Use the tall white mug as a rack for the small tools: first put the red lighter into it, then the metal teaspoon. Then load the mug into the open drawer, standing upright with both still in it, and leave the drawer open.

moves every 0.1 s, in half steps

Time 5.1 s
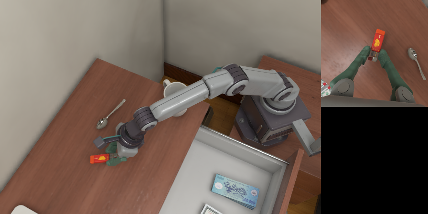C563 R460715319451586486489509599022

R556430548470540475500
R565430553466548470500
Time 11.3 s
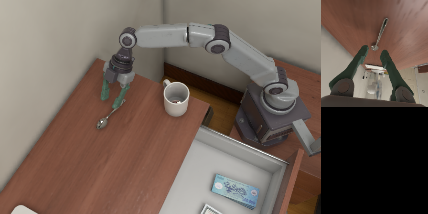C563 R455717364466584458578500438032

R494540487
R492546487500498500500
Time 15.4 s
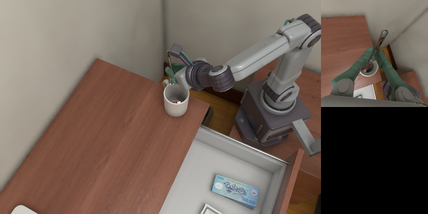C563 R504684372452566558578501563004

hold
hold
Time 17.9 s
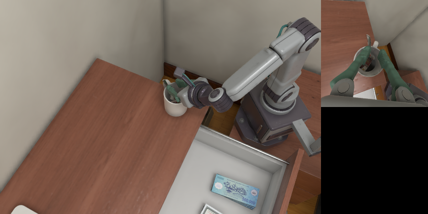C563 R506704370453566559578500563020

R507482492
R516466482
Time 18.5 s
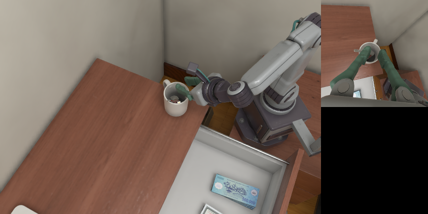C563 R513691363446567552572504570020

R541516478496460494500
R535536484499464491500
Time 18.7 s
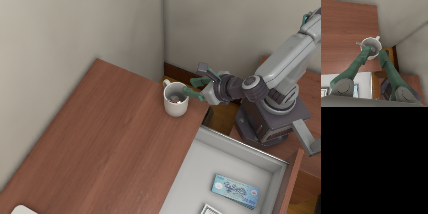C563 R518692360440568542561504579020

R522536491503476491500
R512524496503488492500
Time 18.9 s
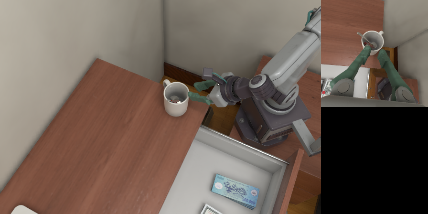C563 R521696359439570537552501585020

hold
hold
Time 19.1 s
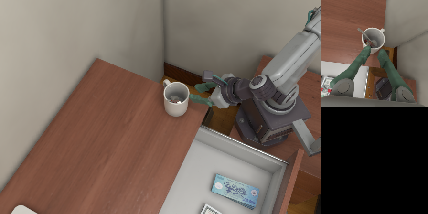C563 R521697359439571536551500586020

R500500500500500500500
hold
hold
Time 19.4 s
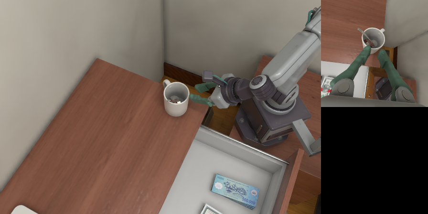C563 R521697359439571536551500586020

R497502501500500500540
R495504503500500500540
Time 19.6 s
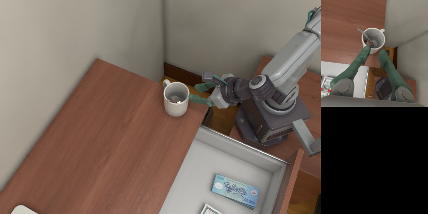C563 R521697359439571536551500586028

R492508504500500500540
R487514506500500500540
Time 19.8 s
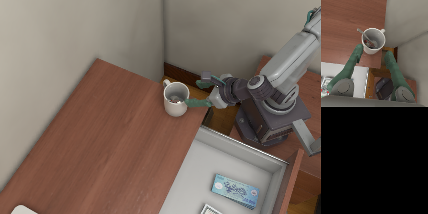C563 R520698360439571536551500586067

R482520509500500500540
R480522510500500500523
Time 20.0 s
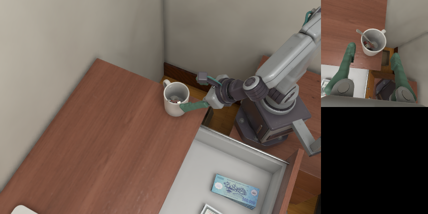C563 R518701361439571536551500586099

R477524511
R475528513
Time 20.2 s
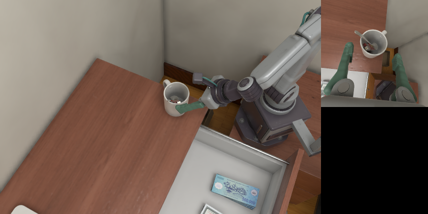C563 R515704362439571536551500586100

R473528512
R473528512
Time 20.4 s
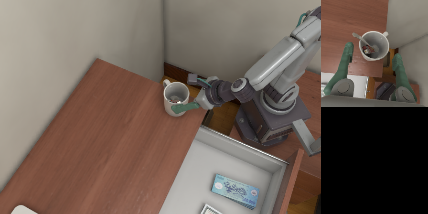C563 R512707363439571536551500586100

R475526511
R478524509
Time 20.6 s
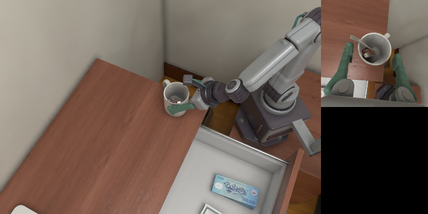C563 R509710364439571536551500586100

R482518509
R487516508
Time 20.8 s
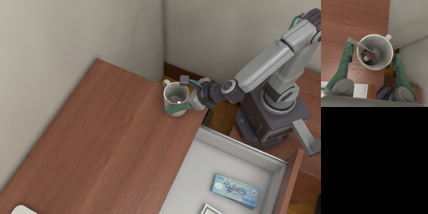C563 R508712365439571535551500586100

R490510505
R493506502
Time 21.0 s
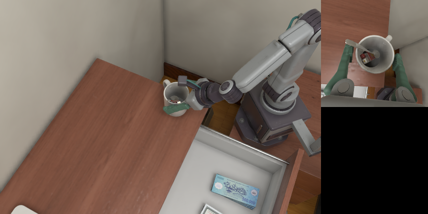C563 R507713366439571535551500586100

hold
R500500500
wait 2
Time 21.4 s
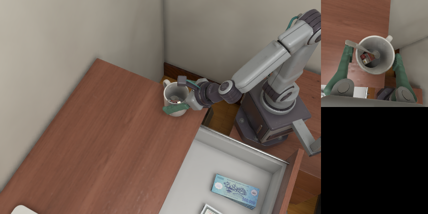C563 R506713366439571535551500586100

R500500500502500501460
R500500500502500501460
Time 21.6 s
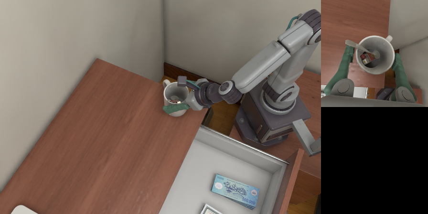C563 R506713366439571536551500586088

R500500500500500500460
R500500500500500500490
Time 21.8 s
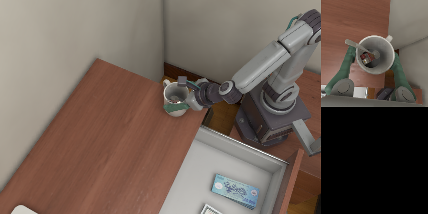C563 R506713366439571536551500586084

R500500500500500500490
R500500500500500500490
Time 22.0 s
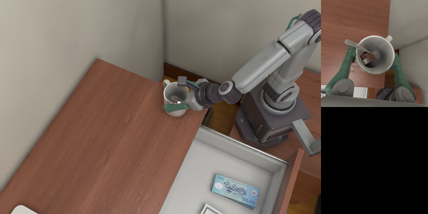C563 R506713366439571536551500586084

R500494500
R501486498
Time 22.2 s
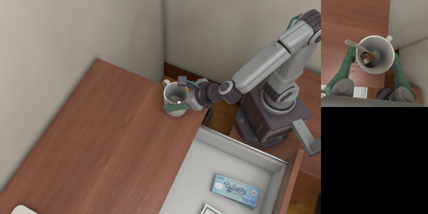C563 R506713366439571536551500586084

R505474491500504500500
R511468478499508502500
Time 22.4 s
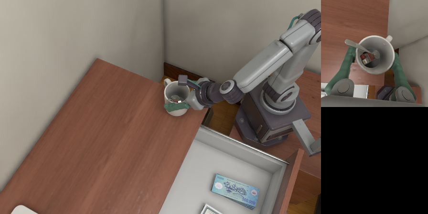C563 R507709365440571537552500585084

R524470460500516500500
R537482439500524500500
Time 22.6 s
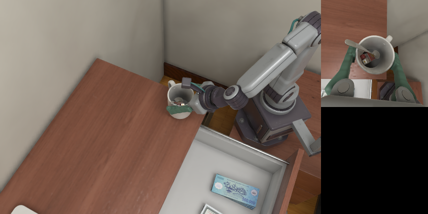C563 R510707359443571542558500581084

R547494423500528500500
R554500413498528499500
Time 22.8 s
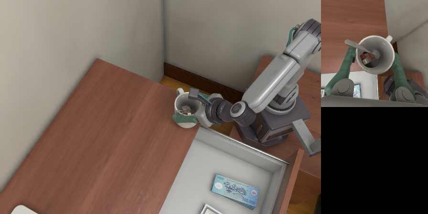C563 R516706351447571547567500574084

R559500406498528499500
R560500402500524500500
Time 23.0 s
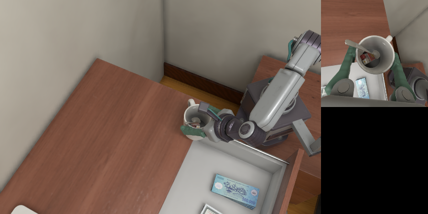C563 R523706340453571552574500567084

R558500410500518500500
R549502422500512500500
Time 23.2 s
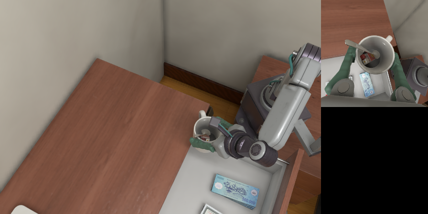C563 R529706331456571555578500563084

R537502441500506500500
R526500460500504500500
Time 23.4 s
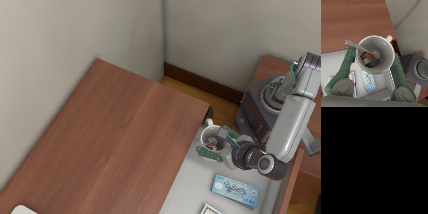C563 R532706325457571556579500561084

R513500479
R505500491
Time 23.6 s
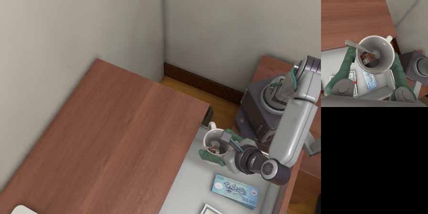C563 R534707323457571556580500561084

hold
hold
hold
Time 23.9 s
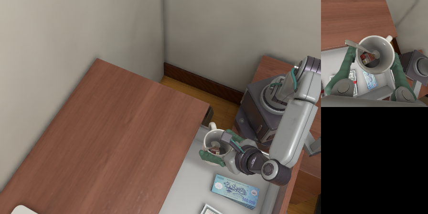C563 R534707323457571556580500561084

R500516500
R500538500
